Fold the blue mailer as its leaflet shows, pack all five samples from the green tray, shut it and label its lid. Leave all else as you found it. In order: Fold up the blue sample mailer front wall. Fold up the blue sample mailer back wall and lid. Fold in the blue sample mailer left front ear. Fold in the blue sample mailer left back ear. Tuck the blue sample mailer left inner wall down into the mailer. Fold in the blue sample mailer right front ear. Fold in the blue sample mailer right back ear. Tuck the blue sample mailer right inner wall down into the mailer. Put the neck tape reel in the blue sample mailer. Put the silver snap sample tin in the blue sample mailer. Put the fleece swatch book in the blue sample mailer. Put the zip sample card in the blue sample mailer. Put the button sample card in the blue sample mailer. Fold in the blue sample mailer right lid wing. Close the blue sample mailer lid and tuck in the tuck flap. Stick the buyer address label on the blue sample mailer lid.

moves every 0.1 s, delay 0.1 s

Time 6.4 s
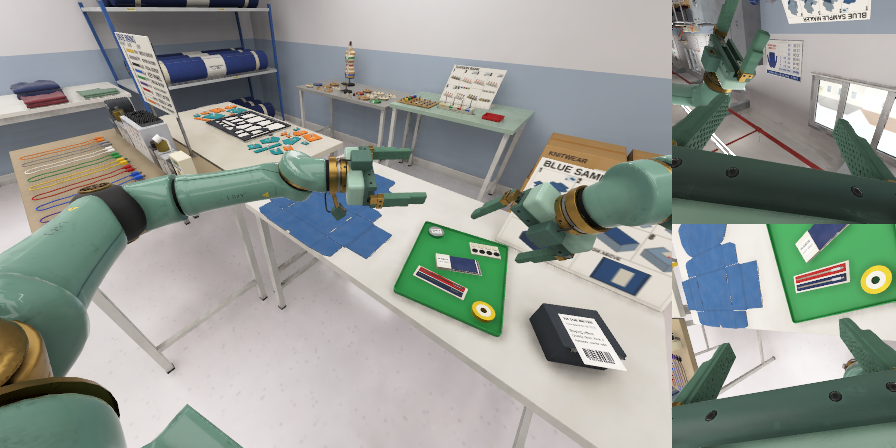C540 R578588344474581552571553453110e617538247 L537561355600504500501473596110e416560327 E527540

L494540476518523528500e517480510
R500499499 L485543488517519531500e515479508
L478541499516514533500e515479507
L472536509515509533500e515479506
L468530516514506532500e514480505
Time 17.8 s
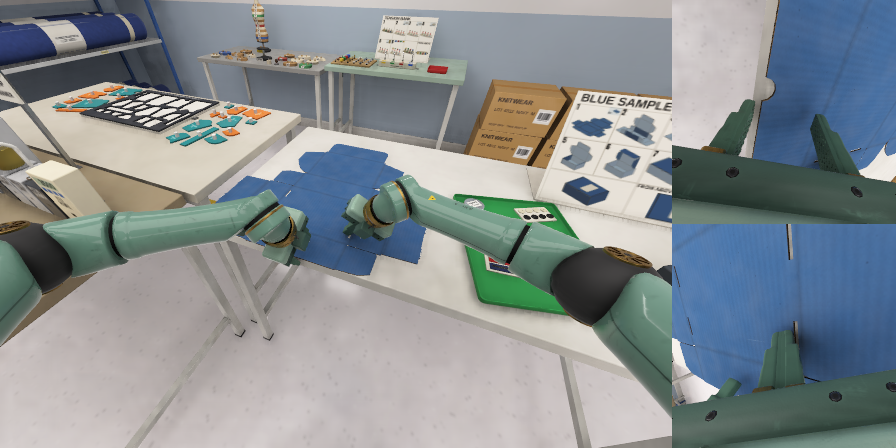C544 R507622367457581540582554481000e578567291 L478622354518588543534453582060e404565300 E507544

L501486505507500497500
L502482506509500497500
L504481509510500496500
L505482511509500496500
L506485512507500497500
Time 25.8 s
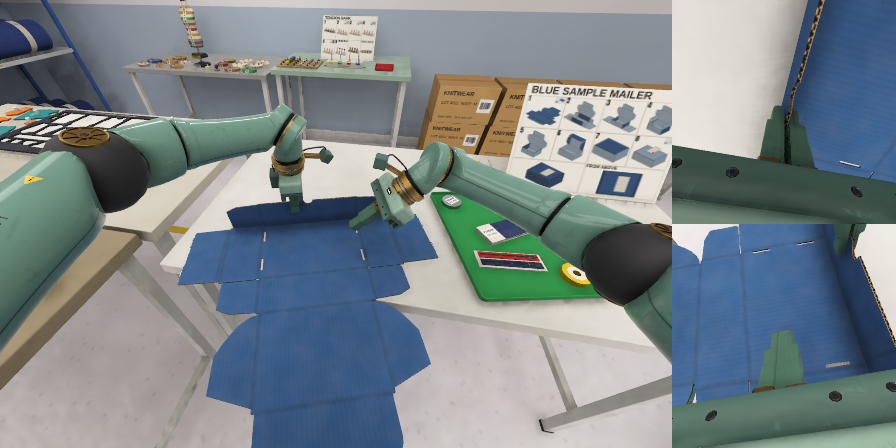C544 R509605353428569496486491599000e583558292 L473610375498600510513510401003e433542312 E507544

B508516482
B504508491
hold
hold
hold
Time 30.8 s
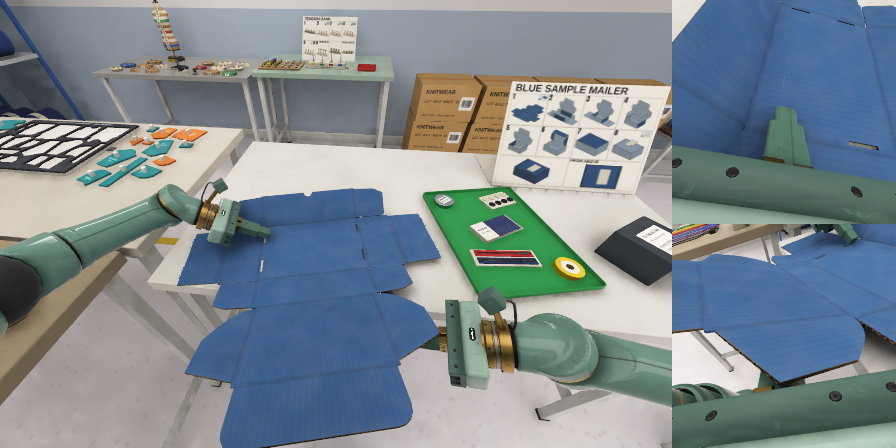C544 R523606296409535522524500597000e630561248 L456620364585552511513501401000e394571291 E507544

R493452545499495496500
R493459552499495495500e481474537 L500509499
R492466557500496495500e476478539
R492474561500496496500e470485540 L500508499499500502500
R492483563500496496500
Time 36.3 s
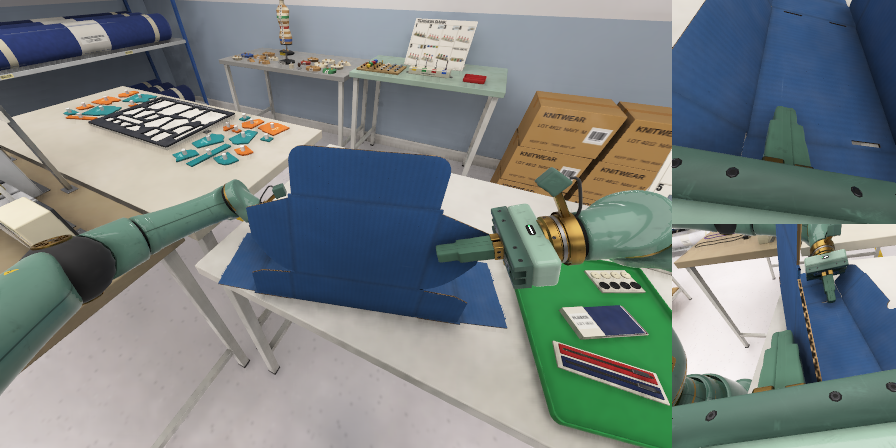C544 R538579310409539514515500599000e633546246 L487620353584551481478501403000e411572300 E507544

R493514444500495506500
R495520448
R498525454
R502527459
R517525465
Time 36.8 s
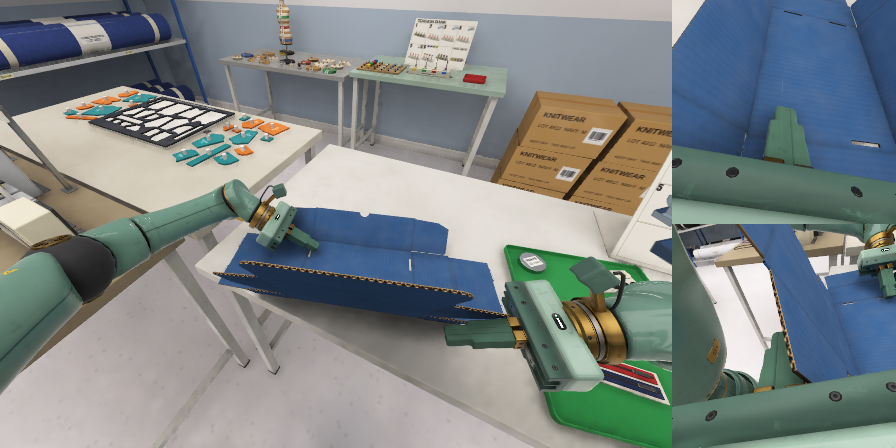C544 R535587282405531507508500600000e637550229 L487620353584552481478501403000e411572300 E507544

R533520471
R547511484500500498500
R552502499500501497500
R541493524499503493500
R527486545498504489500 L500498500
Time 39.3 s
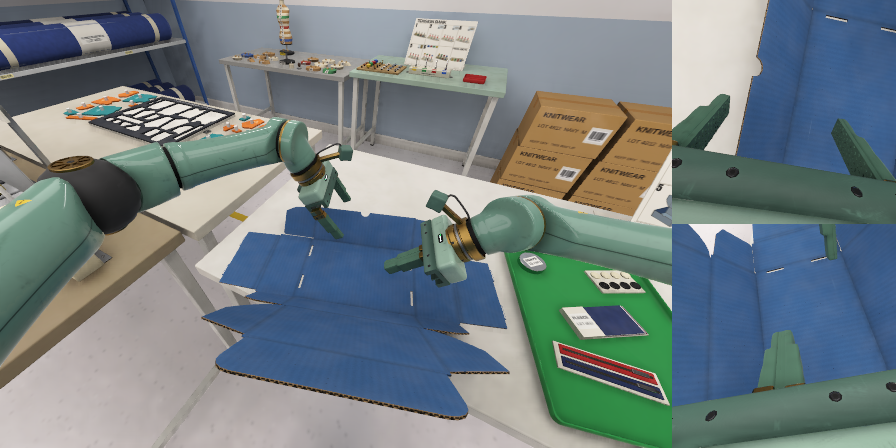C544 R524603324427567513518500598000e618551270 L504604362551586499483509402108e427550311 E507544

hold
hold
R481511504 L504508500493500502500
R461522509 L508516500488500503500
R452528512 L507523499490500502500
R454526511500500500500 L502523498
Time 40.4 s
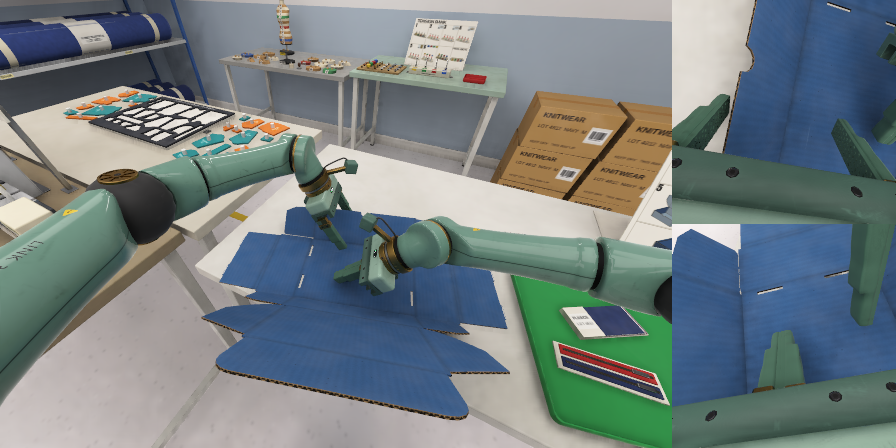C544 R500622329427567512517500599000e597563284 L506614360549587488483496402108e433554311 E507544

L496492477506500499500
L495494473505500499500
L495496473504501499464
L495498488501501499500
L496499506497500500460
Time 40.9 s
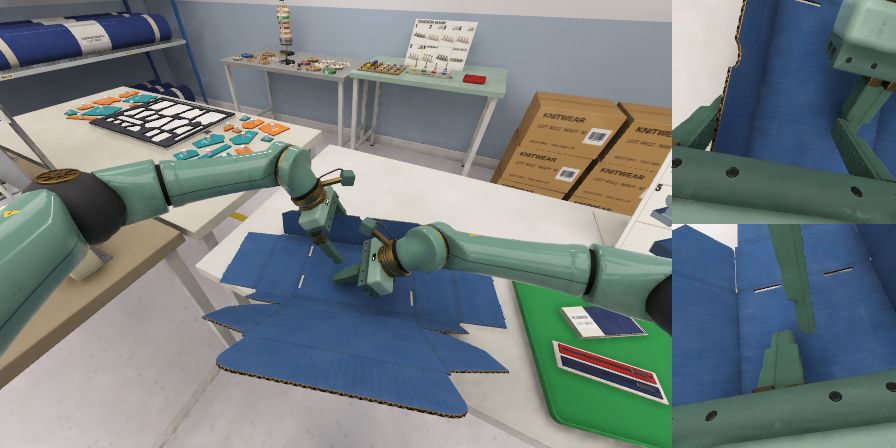C544 R500622330426566513517499599000e598564284 L504612349549587496483505402091e420553309 E507544

L497498516496500501463
L497498518497500501460
L496498518498500501464
L496499516498500501500
L496501510
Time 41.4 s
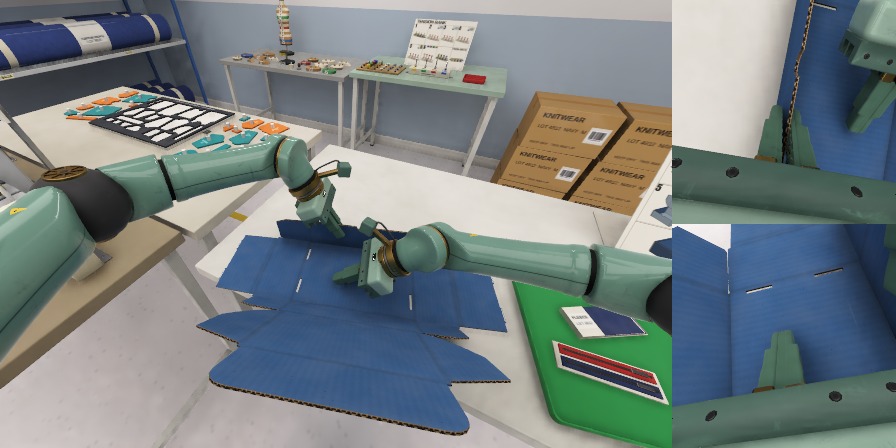C544 R500622330425565514517499599000e598564284 L502610355549587493483502402003e424552310 E507544

L497501508500500500500
L497503506
L497505505
hold
hold
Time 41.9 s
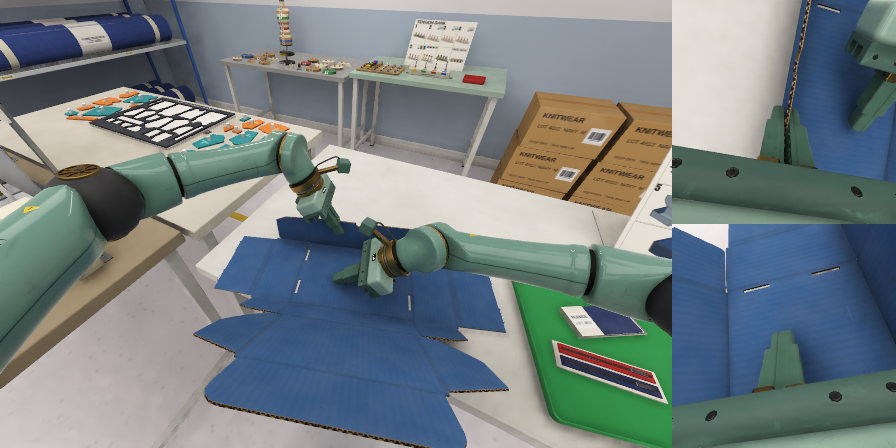C544 R500622330426566514517499599000e598564284 L502610357549587490483498402003e426552311 E507544

R514490497 L497505502502500500500
R528473496 L496505498502499500500
R537461501501500497500 L497505497
R542465503502500496500
R546471508503499495500
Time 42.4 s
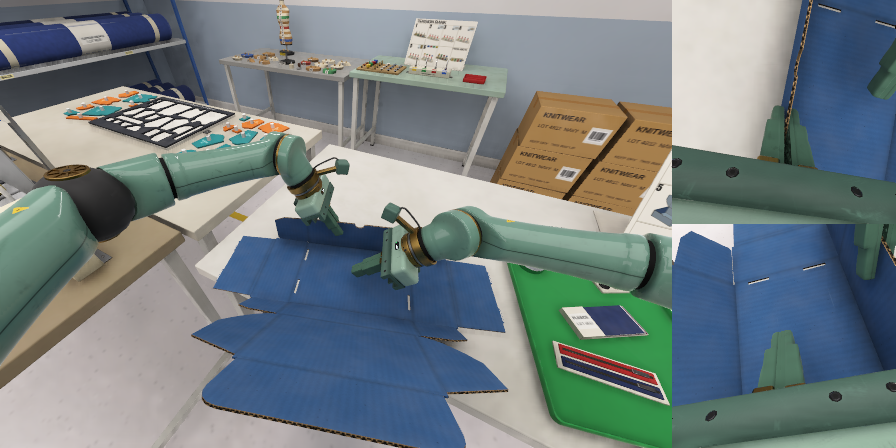C544 R514610329428568515518498598000e609555278 L502610356549587493484501401003e424552310 E507544

R549476512504499493500e523477483
R550479513504500493500e520478484
R552479514505500493500
R551481515505500493500
R551484517505500493500
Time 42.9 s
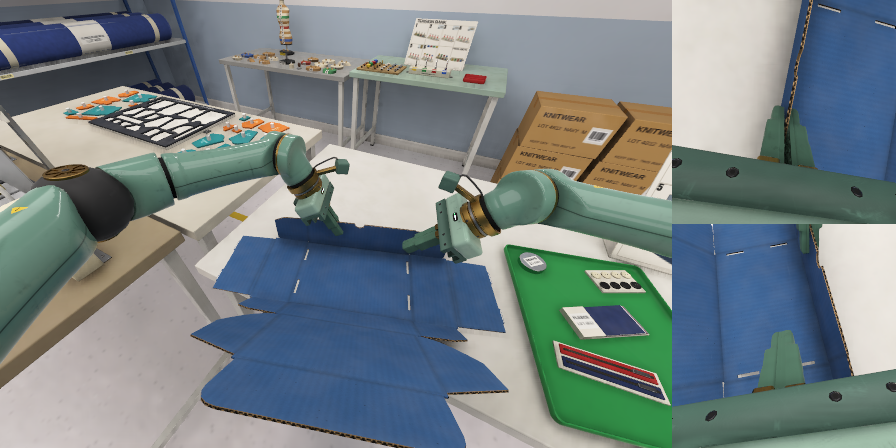C544 R537599335436574520517488598000e618546271 L501610356549587492484500401003e424552310 E507544

R548493523503500494500
R546503529502500496500
R541514533
R534521532
R511528521
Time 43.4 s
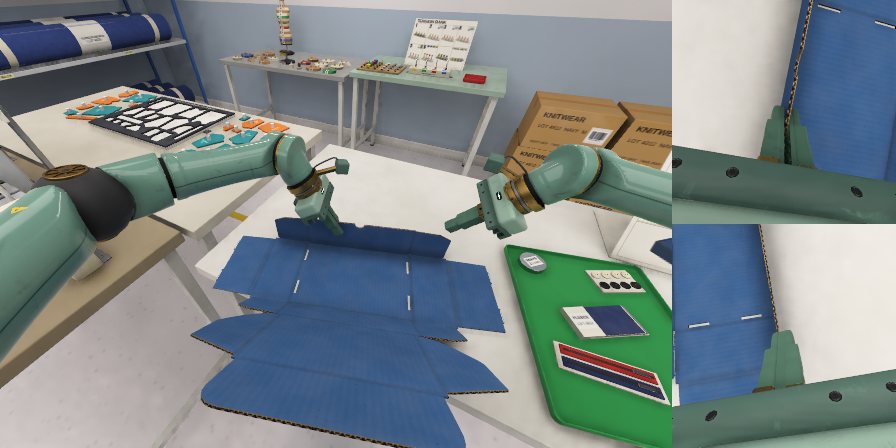C544 R562601350441577522515483597000e618547270 L501610356549587492484500401003e424552310 E507544

R489534507
R480530489500501498500
R482521476500501496500
R482511467498502494500e510490490
R475508464495501492500
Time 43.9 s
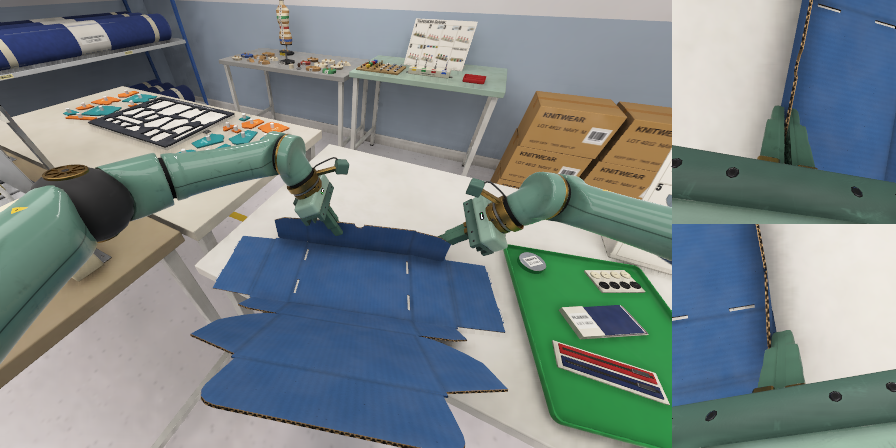C544 R557612347444579524516483597000e617551271 L501610356549587493484501401003e423552310 E507544

R463508470492501489500
R458503483493501487500 L499505500
R456500497495501487500
R459499511498501489500
R466499525502501491500
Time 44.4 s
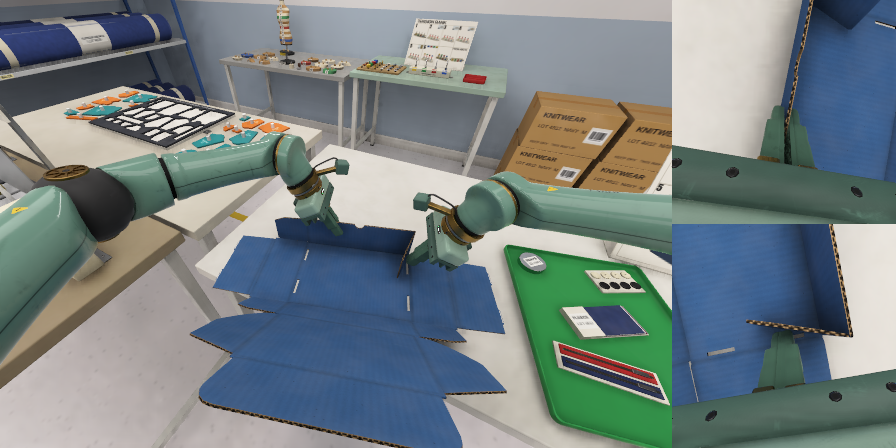C544 R536615338463592516516489598000e606542282 L501610356549587492484500401003e424552310 E507544

R475499531505501494500
R486498522505501497500
R495499510
hold
R500496499
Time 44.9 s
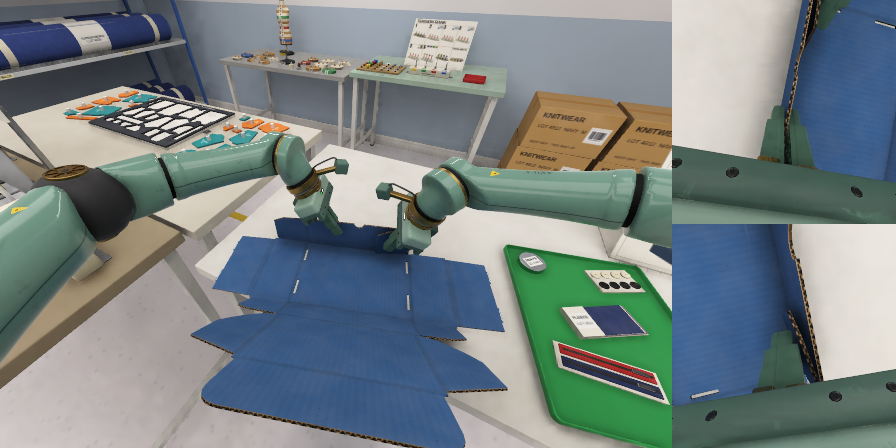C544 R529615347470593521516483597000e596541288 L501610356549587492484500401003e424552310 E507544

R502483483
R507468467500500501500
R515459461500499502500
R523459463499499505500
R534475464498499514500
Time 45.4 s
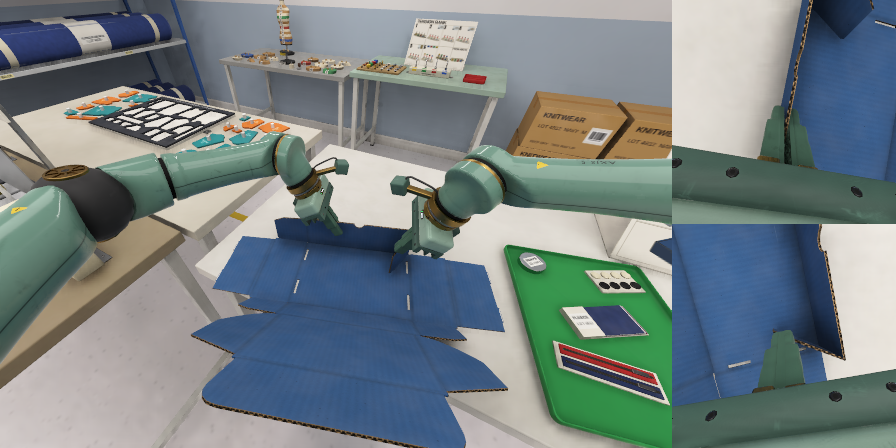C544 R535599333466592522516483597000e610532278 L501610356549587493484501401003e424552310 E507544

R543493461496498522500
R548507460496497527500
R545512460496497527500
R536523459497498523500
R527533457498498518500
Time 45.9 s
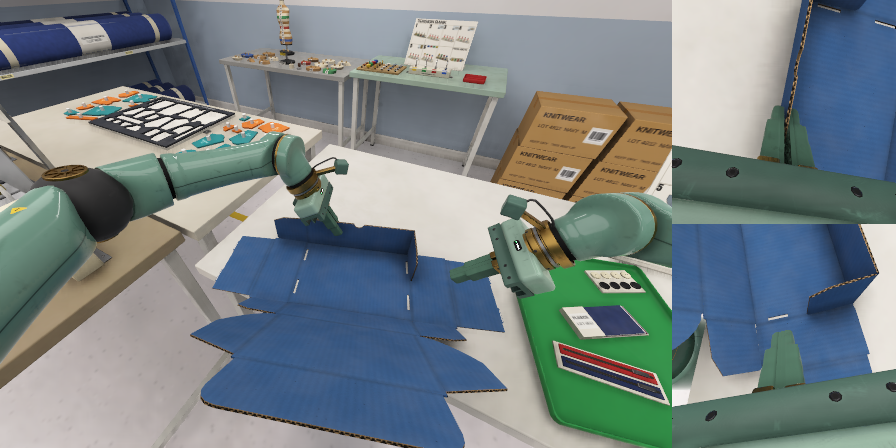C544 R556603312431571515517496598000e633546246 L501610356549587492484500401003e423552310 E507544

R517538456498499513500
R508537458499499510500
R489531468499500506500e502507488
R471520483
R469503504499500499500
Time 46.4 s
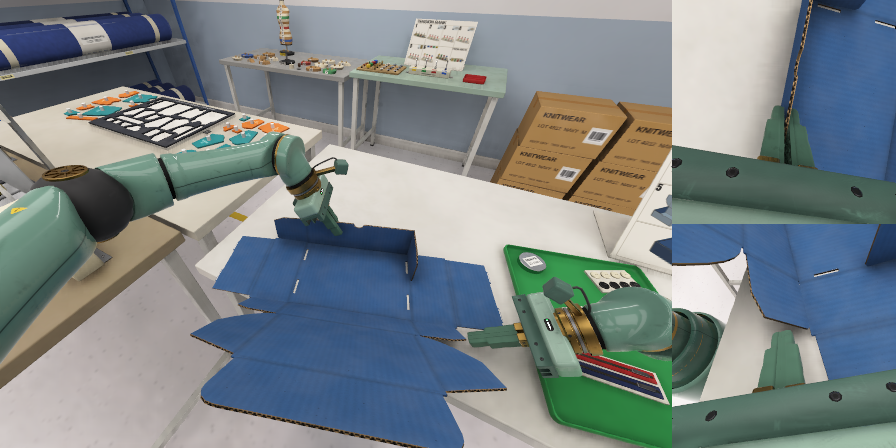C544 R557619295421560513517500599000e636552234 L501610356549587493484501401003e423552310 E507544

R477490518499499496500
R484478529498500492500
R483474532497500488500
R473478530495499483500
R465484523492499478500e467467564
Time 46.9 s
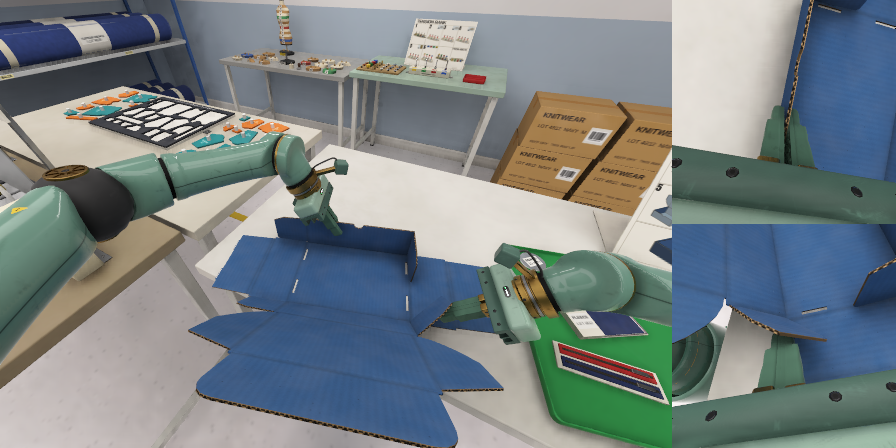C544 R544610307432573509515502599000e629547254 L501610356549587492483500401003e424552310 E507544

R459494512490499475500
R457504502489499473500
R462516489489498476500
R468521482491498479500
R482515485495499488500
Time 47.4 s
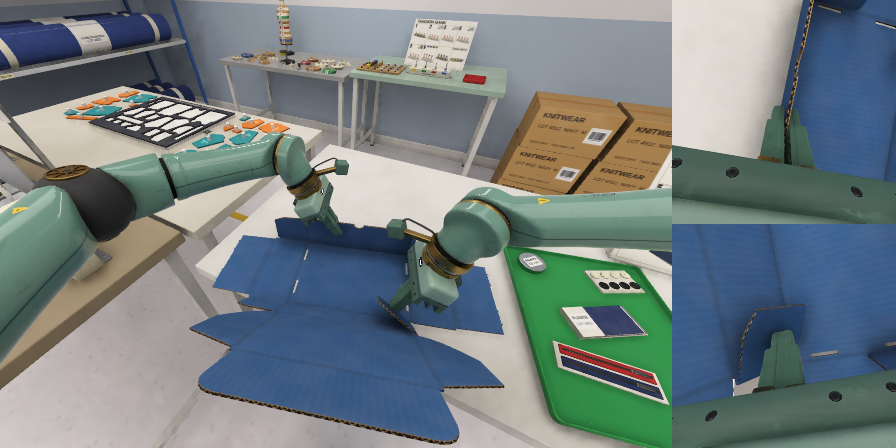C544 R525613308465594493515513598000e608535280 L501610356549587492484500401003e424552310 E507544

R494505494
R499501498500500500500
hold
hold
hold
R506482511
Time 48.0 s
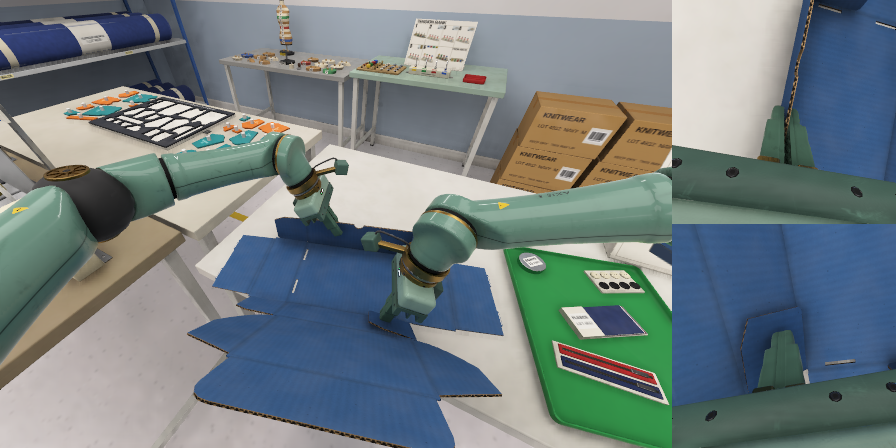C544 R522615305473596491516513598000e599534286 L501610356549587492483500401003e424552310 E507544

R514463522
R527456520
R536459511
R543462504
R546464501500500503540
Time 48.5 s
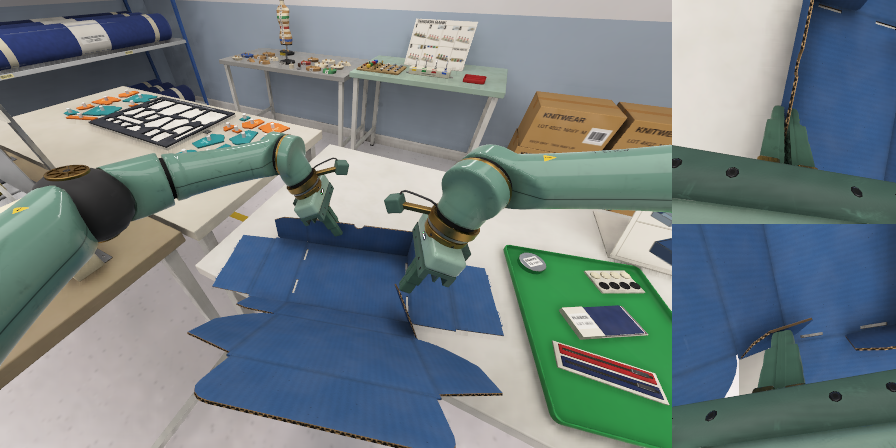C544 R534598313472596491516514598000e609524277 L501610356549587492483500401003e424552310 E507544

R549472495504500510540
R552481488508500517540e553514437
R554490481511501525540e555530419
R553497478513501531540e545541412
R553505476514502533518e531542411
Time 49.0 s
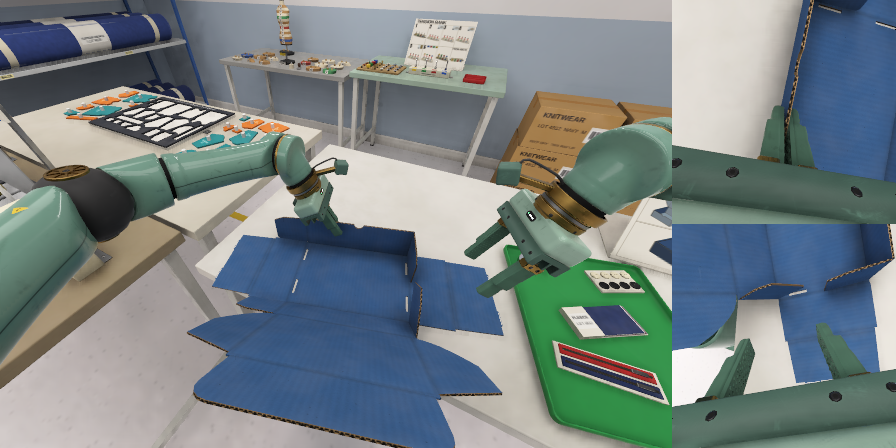C544 R558587309452588501514507599080e629529252 L501610356549587492483500401003e424552310 E507544

R550513477514502532500 L500504500500499500500
R541528480512502527500 L497498501499499496500
R531538484510502521500 L494492502498499491500
R516528491506501511500 L492486502497500487500
R506512496 L492483502498500487500
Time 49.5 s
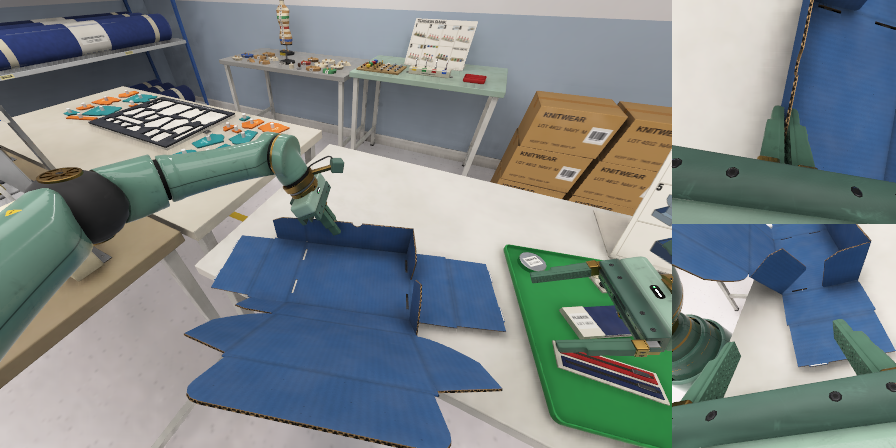C544 R581598297415548519518492598098e638545219 L499608356555583491484500401003e419553309 E507544

L492483501498500487500
L492483501498500487500
L492483502497500487500
L493484502498500487500
L495489501499500491500
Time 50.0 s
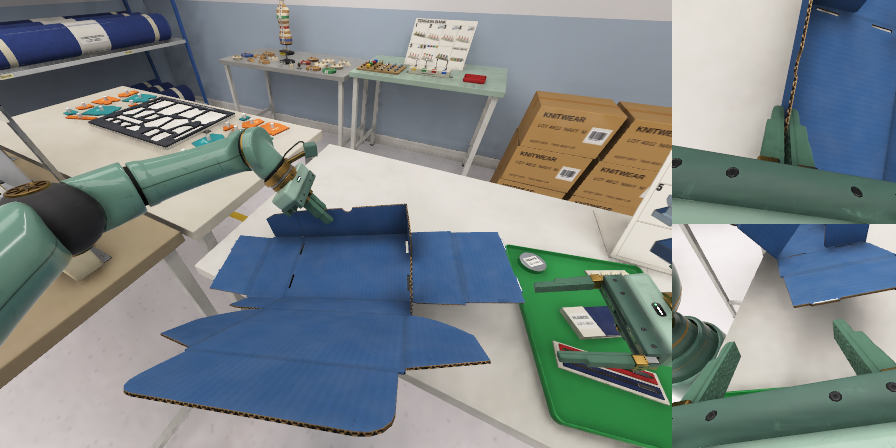C544 R582600297414547520518492598098e638545220 L496600357570570488484499401003e414556306 E507544

hold
hold
hold
hold
R491504503 L509499500
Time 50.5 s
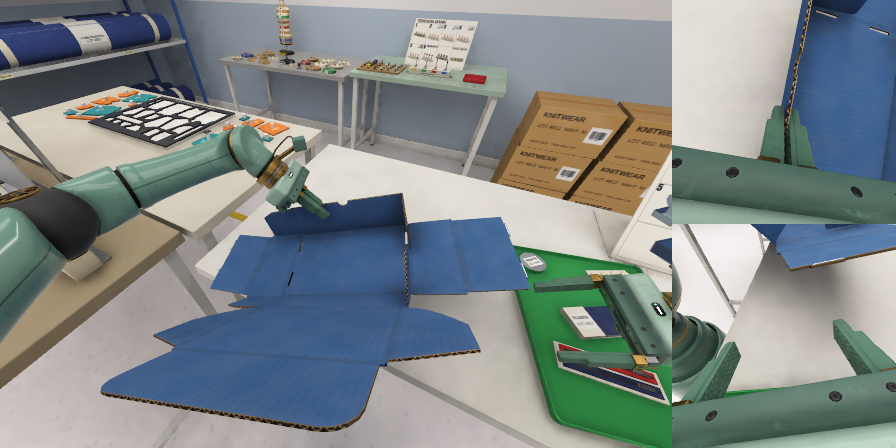C544 R582600297414547520518492598098e638545220 L494597357575565487484499401003e412557306 E507544

R482509506 L517501500500500500500
R471512508 L518507499501500504500
R464513508500502500505 L512512499502500507500
R466514506505508498500 L508514498503500509500
R473515504510515495503 L507516498503500510500
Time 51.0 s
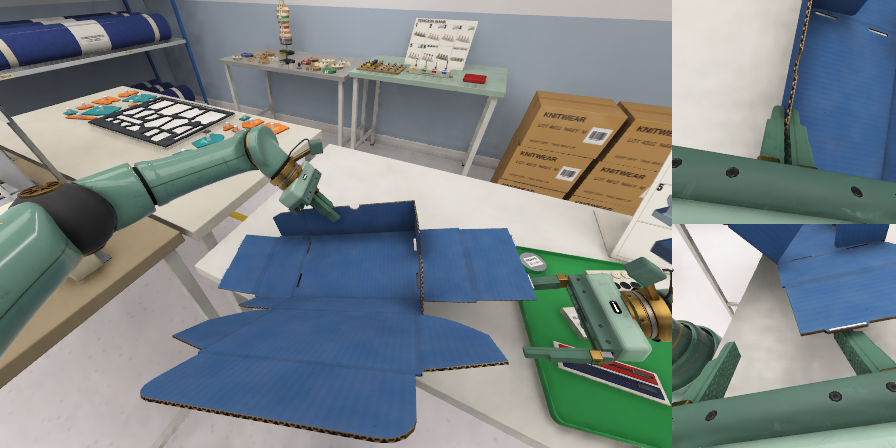C544 R569605300414547521519491598103e637546227 L501601357569572488484499401003e418555308 E507544

R477514503516516492500 L508517498503500511500
R477511503520513491503 L508516498503500511500
R475504504519508494500 L506513499503499510500
R473497504515505497500 L505511499502499509500
R473494504512503500500 L505509499502500507500
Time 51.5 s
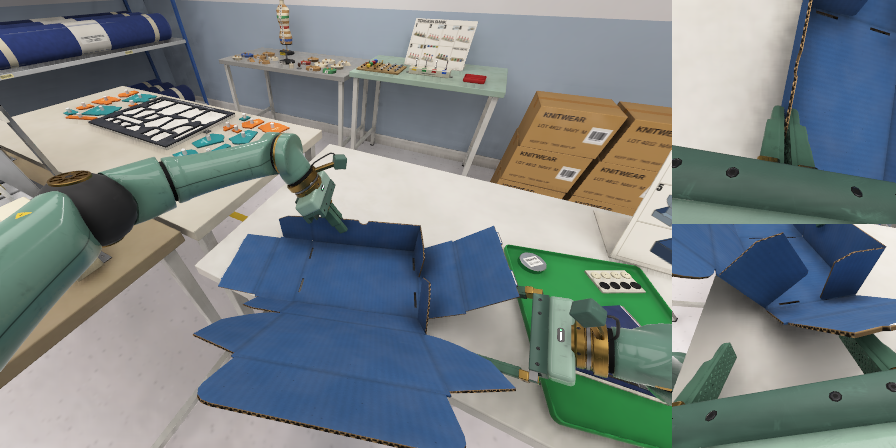C544 R558610302426546550536464586108e637549226 L504608356555583490483500401003e424554310 E507544

R473494504510502502500 L504507500502500505500
R477496503508501505500
R481497504506500507500
R482499504505500507500
R481498504506501507500
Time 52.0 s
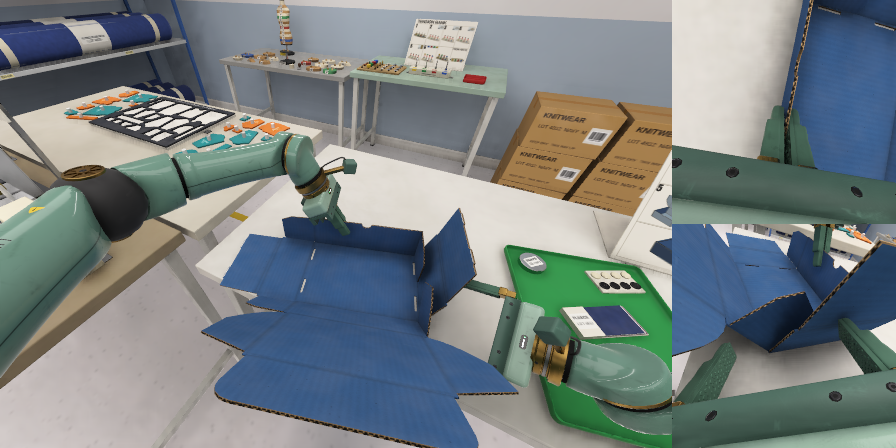C544 R545608304426533559541453578108e635562226 L506610356550586491483500401003e428553311 E507544

R484495506508498507484
R490488511511492508500
R495485517512486506500
R497486520511482502500e492510523
R496489519507481499507e496499534
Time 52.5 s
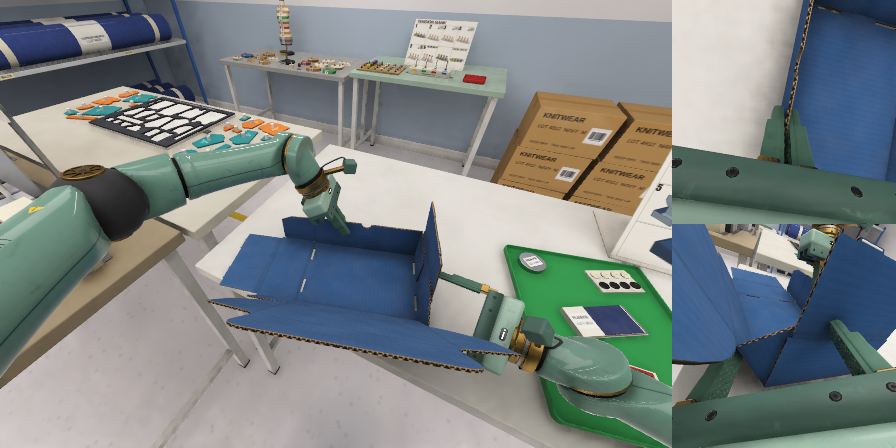C544 R538604309417514555540446574092e629579225 L505610357550586491483500401003e428552311 E507544

R495492516501480499500 L501505499500500501500
R494497512495481499505
R493501510491481499500
R491504508487483497500
R491507507482486494500
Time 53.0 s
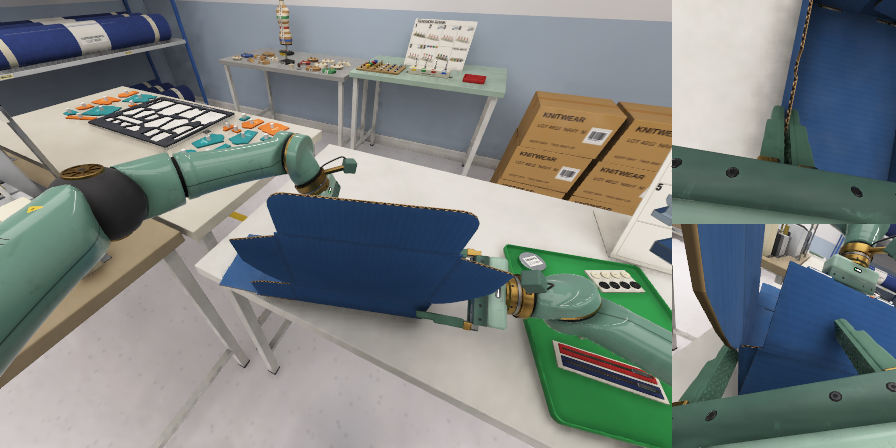C544 R537601316404514523512446583101e625578242 L505610357550586492484500401003e428552311 E507544

R496509506483482490508
R506510504491470485500
R513509505499463480492
R513507509508468477500
R509506513516475476500
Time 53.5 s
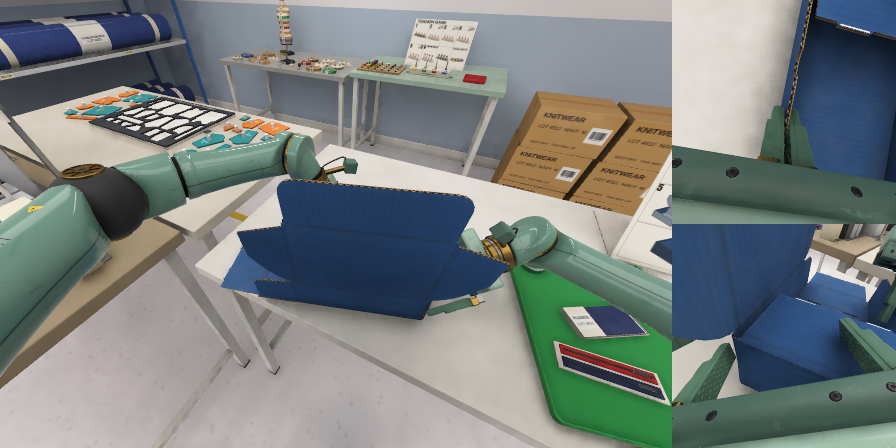C544 R537605318409535478465465587104e616571266 L506610357549587493485500401003e428552311 E507544

R507506513520479476500
R507507512520479476494
R506507510518479478500e482470522
R504508509515478480500e480472519
R503508508514479482500
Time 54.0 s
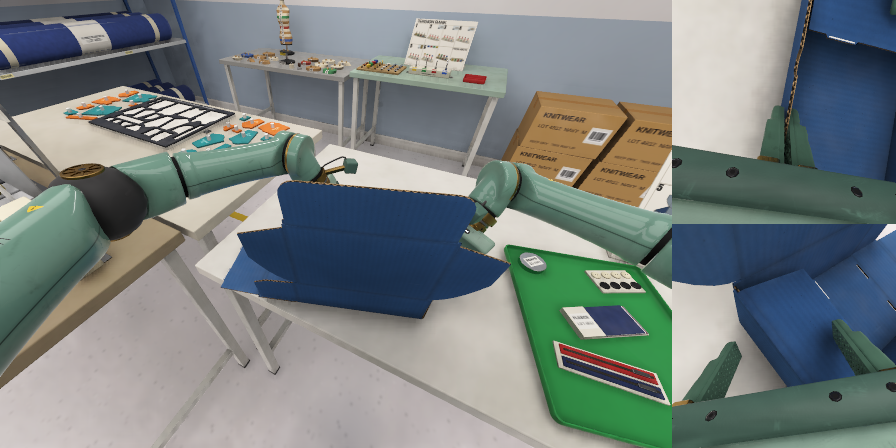C544 R541608324444575464421466552096e606556281 L506610357549587493485501401003e428552311 E507544

R503511505511480481486
R502516498505483477500
R502518493501488478462
R501511494499494484500
R501504496498499492466
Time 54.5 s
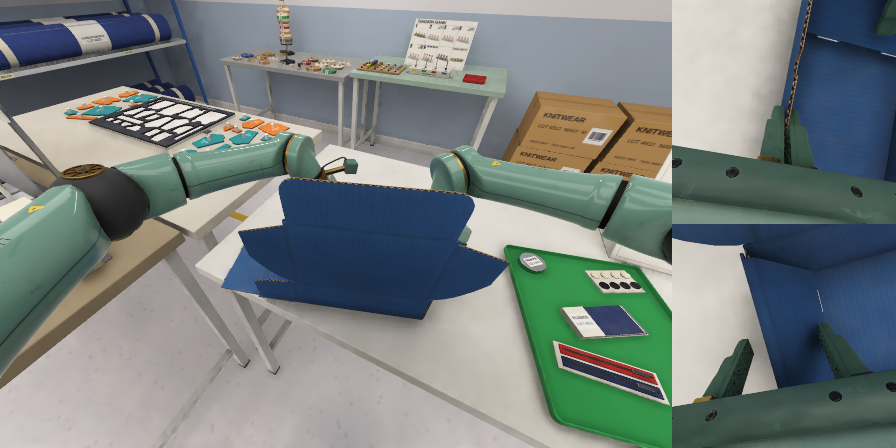C544 R542615325489593464402495518045e592546290 L506610357550587493484500401003e428552311 E507544

hold
hold
hold
R500500499500500499490
R500500499500500499490
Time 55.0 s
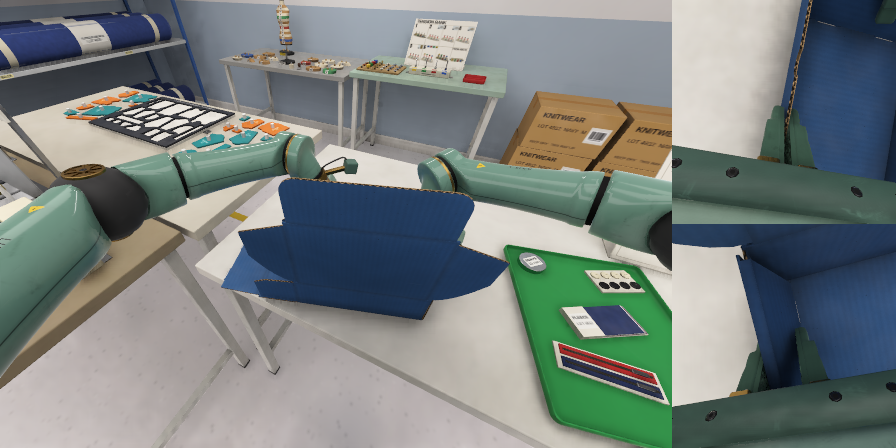C544 R542616325493593464402499517024e591546291 L506610357549587492484500401003e428552311 E507544

R500501499499501499490
R500501499499501498490
R500501499499501498490
hold
hold
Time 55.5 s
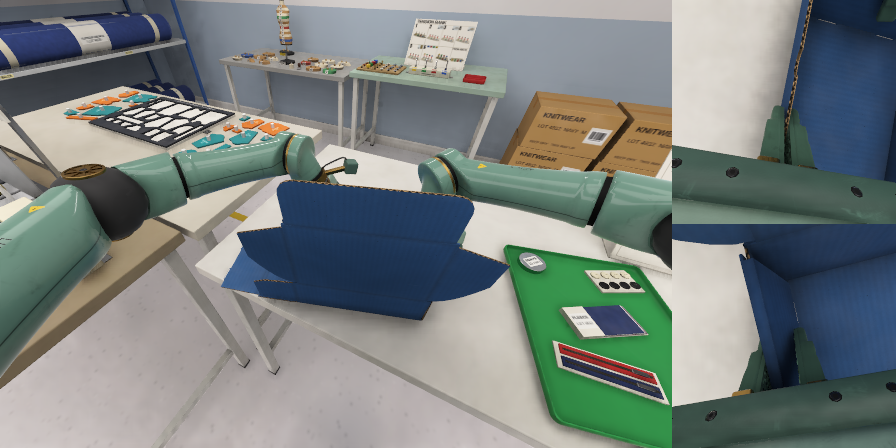C544 R542616324493593464401499517022e591546291 L506610357549587492484500401003e428552311 E507544

hold
R500497500
R500494500
R499494500
R499496500499501499491
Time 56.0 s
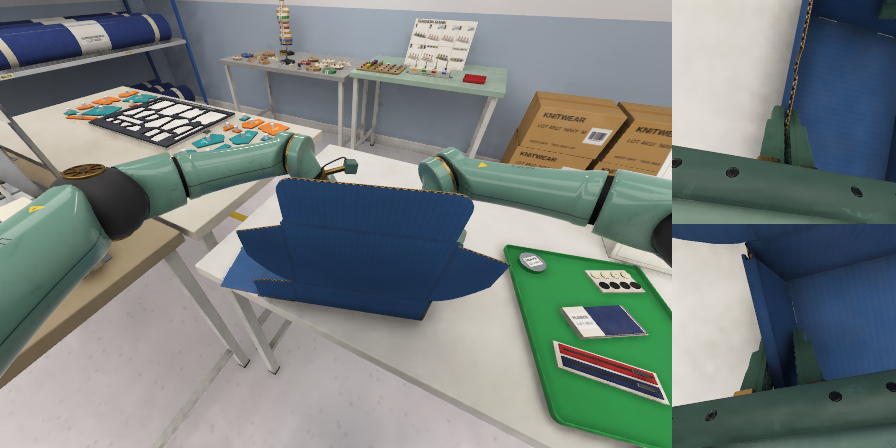C544 R542615324493593464401499517019e591545291 L506610357549587492484500401003e428552311 E507544

R499497501500501499491
R499498501500500499491
R499498501500500500492
R498498501500501500493
R498498501500501500493
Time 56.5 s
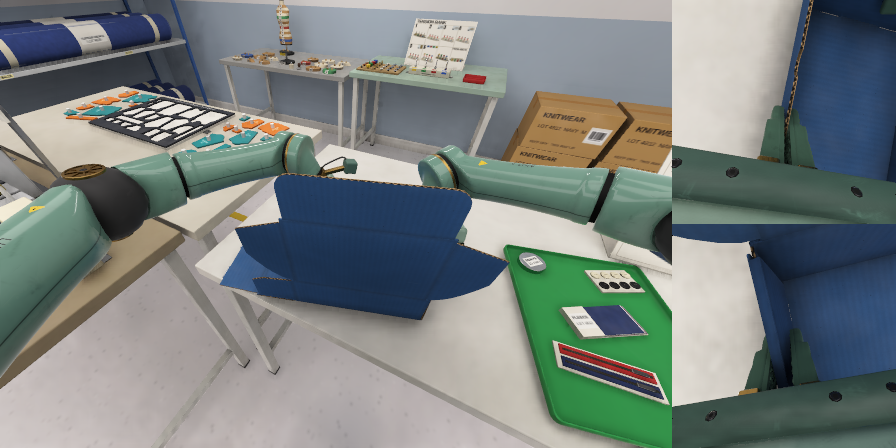C544 R543614324493593463401500517013e591545291 L505610357549587492484500401003e428552311 E507544

R498498501500500499493
R498498501500500499494
R497498501500500500495
R497498502500500500495
R497498502500500500495
R497498502500500500495
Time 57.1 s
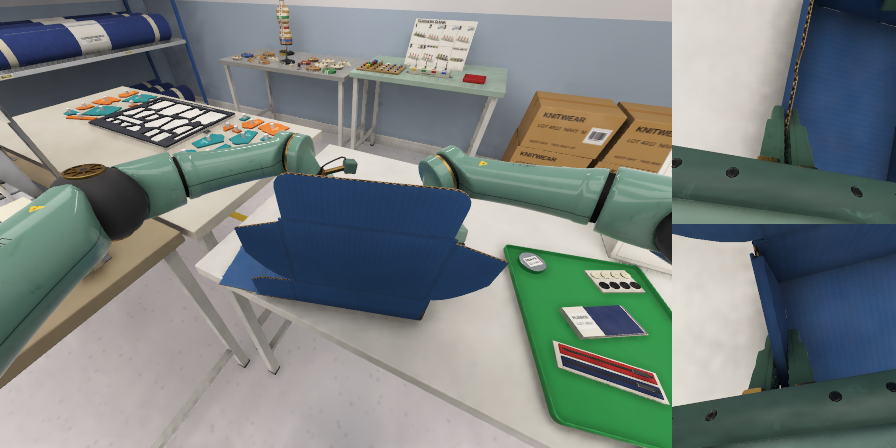C544 R543614324494593463402501517009e591545291 L505610357549587492483500401003e428552311 E507544

R497500501
R499506501
R500513501500501500506
R501517501
R500517501
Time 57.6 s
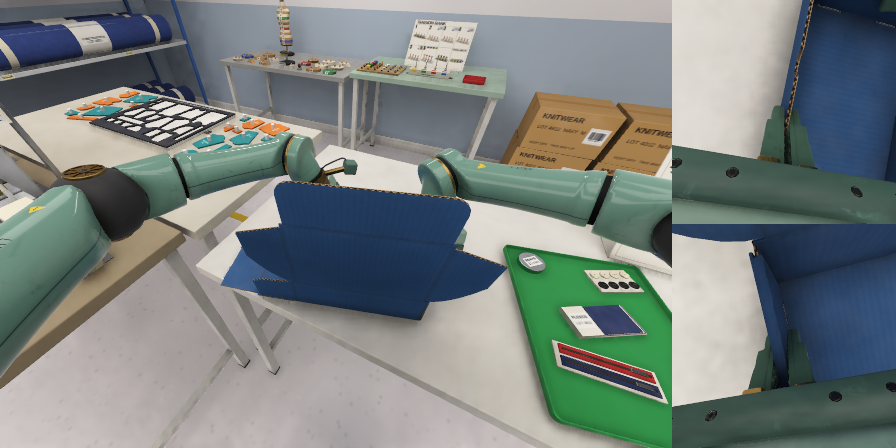C544 R543616325495593464402501517009e591545291 L505610357549587493484501401003e428552311 E507544

R500515500
R499513500500500501500
R499513499
R500512499
R500512499
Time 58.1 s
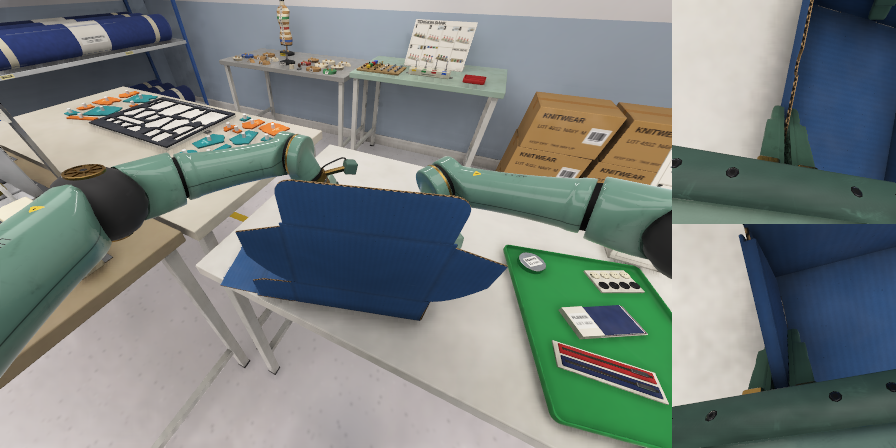C544 R543620325495593465401501517009e591548291 L505610357549587492484501401003e428552311 E507544

R500511498
hold
hold
R499511498
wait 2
R499511497496501501515
R500511497496501501511
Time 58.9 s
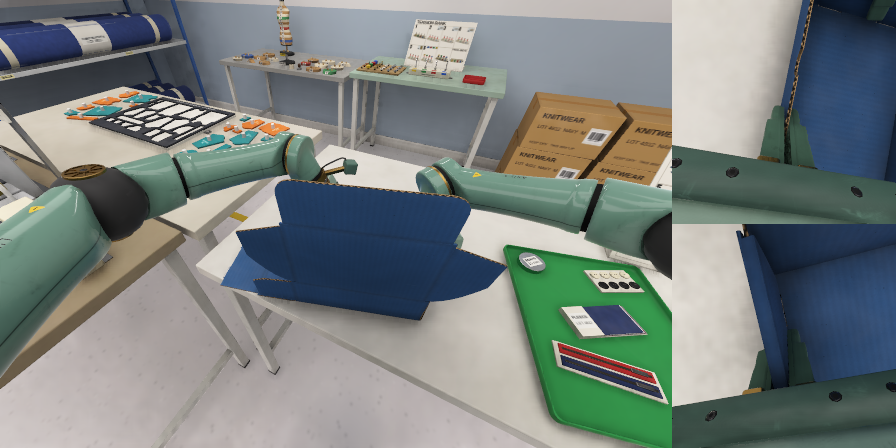C544 R543620325495594466401501517009e591548291 L505610357549587493484501401003e428552311 E507544

R500511497
hold
R500509496495500501505
R500505496
R501501496
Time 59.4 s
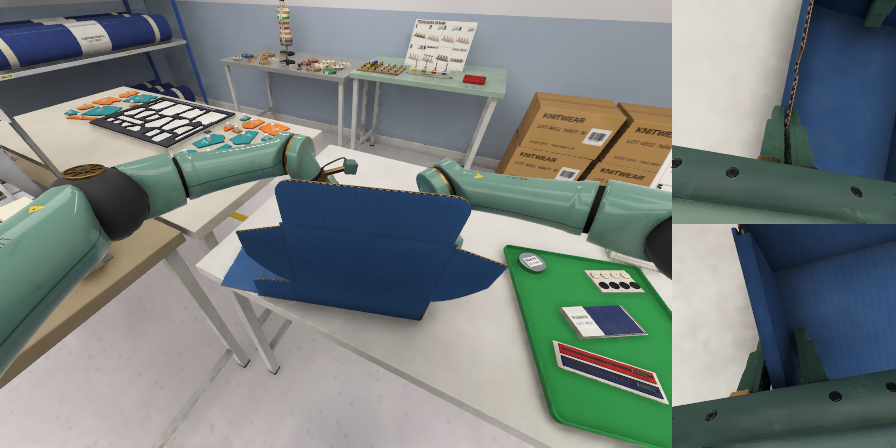C544 R543620325494595468402500518025e592548291 L506610357549587493484501401003e428552311 E507544

R501496496
R500492497
hold
R500497499
hold
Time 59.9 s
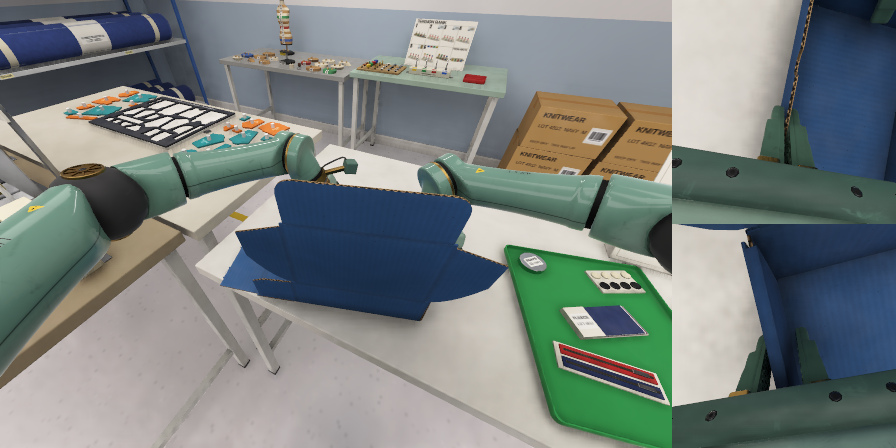C544 R543618324494593464402501518025e591547291 L505610357549587492484500401003e428552311 E507544

hold
R500500500500500500475 L501505498500500500527
hold
hold
hold
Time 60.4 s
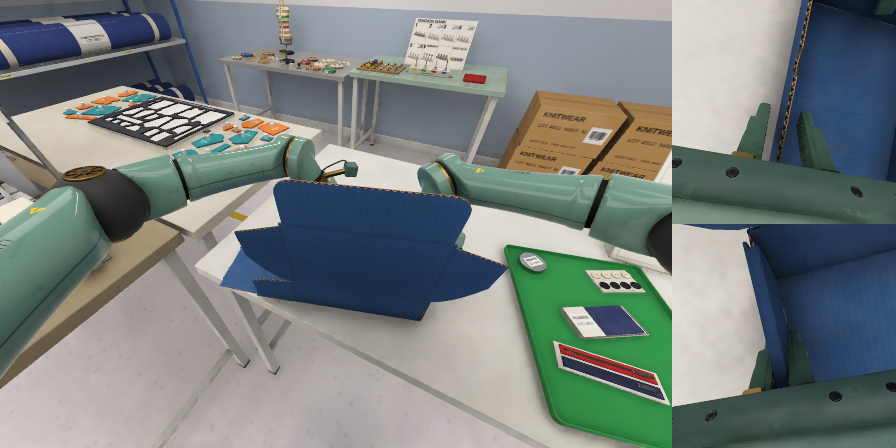C544 R543618324494593463402501517009e591546290 L506611356549587492484500401030e428553310 E507544

L498496499
L488480501
L475463503500500499470
L462463508504500495500
L454476513507501491500
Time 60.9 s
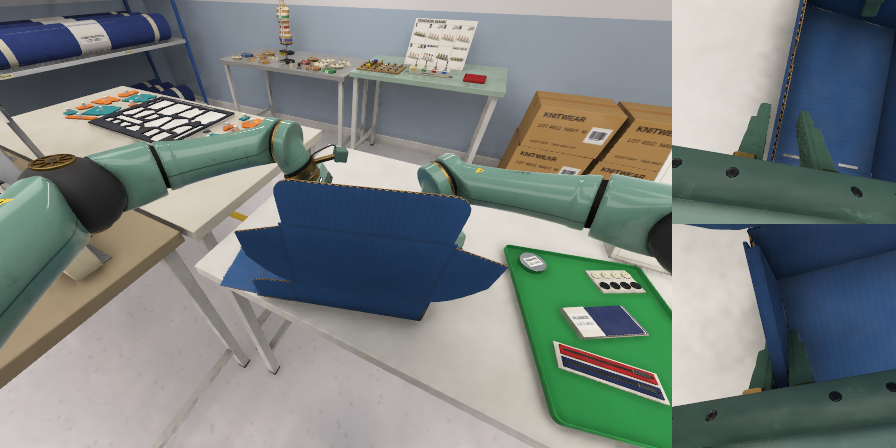C544 R543618324494593463402501517009e591546290 L499602357550586493484501401012e423549310 E507544

L448492519509502490500
L449503520509502490500
L451516520506501493500
L458526517
L483532506
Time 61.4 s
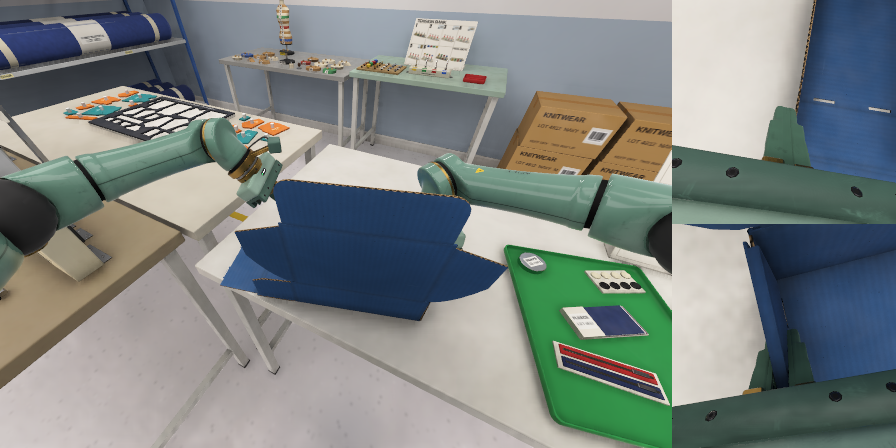C544 R543618324494593463402501518009e591546290 L473602367563578503483517403000e404552303 E507544

L507531493
L512521476500499503500
L504511464500499505500
L506509458499499508500
R499501500500500501500 L514507459497499510500e491488497
